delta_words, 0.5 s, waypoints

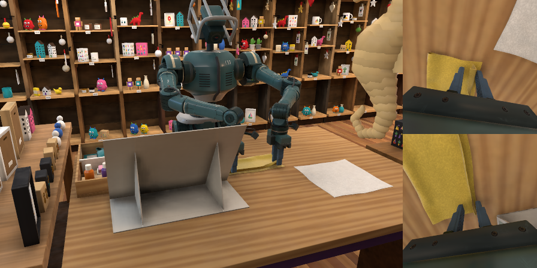R 115 537 1138, 0 100 1, 30 1 -95, 26. L 304 538 1203, 0 100 1, 30 1 -95, 26. Base. Camera 560, 0 33 94, 100 1 0

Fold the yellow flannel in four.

R right 5 up 10 near 18 tipaway 0 open 3 L right 6 up 10 near 19 tipaway 0 open 3
